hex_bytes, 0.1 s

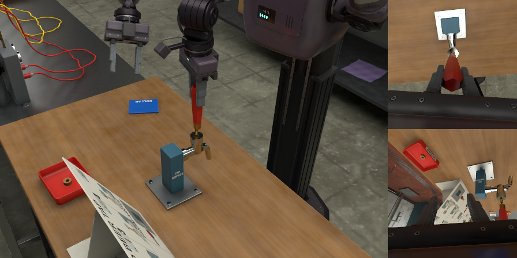R -180 546 971, -4 79 -62, 95 22 21, 52. L 10 544 834, 0 100 0, -40 0 92, 30. Base. Camera 812, 0 61 79, 100 0 0

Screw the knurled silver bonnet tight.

800800800800800800871806807817800800800FFF800800800
